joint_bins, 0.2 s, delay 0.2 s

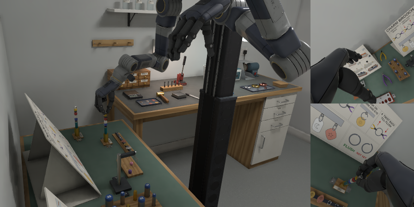R joints 78 13 -110 99 -9 -63 37, 441 -102 164, 1 1 -100, 100 1 1, 3, tips 15 38 125, 24 56 126, 6 56 125, -10 42 56, -22 42 51. L joints 87 68 -44 110 74 -103 6, 382 421 514, 0 0 -100, -100 0 0, 96, tips 15 12 123, 21 -106 124, 4 -106 125, -13 -107 122, -28 -104 102. Torso joints 818. Base. Camera 753 922 617, -45 -82 -36, -88 47 5

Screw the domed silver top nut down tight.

131 113 134 125 113 126 129 3 127 123 130 129 131 129 128 131 129 128 128 128 128 128 128 128 128 128 129 128 128 129 255 128 128 128 128 128 128 128 128 128 128 128 128 128 128 128 128 128 128 128
